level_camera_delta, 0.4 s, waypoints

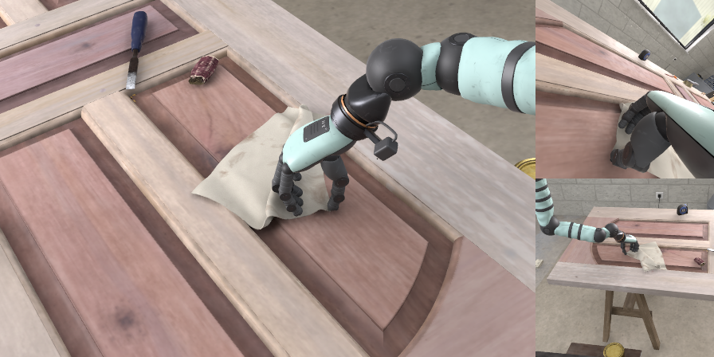R -6 749 784, -2 100 0, -100 -2 1, 34, tips 15 18 125, 22 67 125, 5 66 125, -12 66 122, -32 66 109. Base. Camera 1563, -6 66 75, 100 9 0

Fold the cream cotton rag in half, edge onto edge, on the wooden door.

R493502499500500501477t500508500i500493500m500492500r501490500l502492500
